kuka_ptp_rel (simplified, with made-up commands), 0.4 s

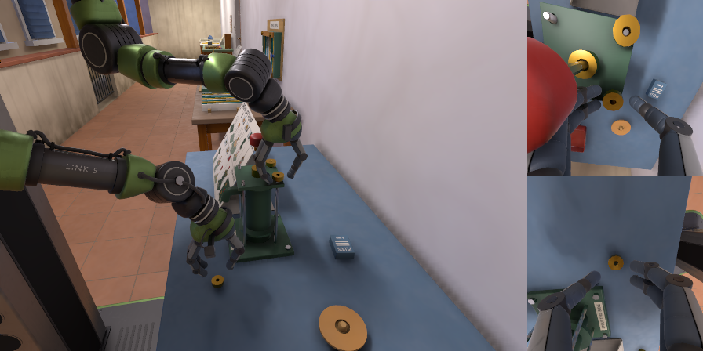R joints -23 -15 78 -31 -30 -134, 366 -133 783, 0 1 -100, -100 1 0, 40, tips 0 -29 145, 12 29 147, -12 28 146. L joints -35 12 79 -28 -61 -134, 529 -36 950, 0 1 -100, 100 7 0, 39, tips 0 29 145, 12 -27 147, -12 -27 147. Torso joints 822. Base. Camera 378 -580 1259, 18 86 -49, 98 -20 1

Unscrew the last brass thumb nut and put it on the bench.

R: GRIP(40.7)
L: PTP_REL {A1 0.02, A2 0.03, A3 -0.06, A4 0.01, A5 0.02, A6 -0.01}
L: GRIP(6.2)
L: SET_thumb({thumb_x 0.0, thumb_y -16.7, thumb_z -4.9})
L: SET_index({index_x 0.0, index_y 13.8, index_z -3.5})
L: SET_middle({middle_x 0.0, middle_y 13.5, middle_z -3.4})
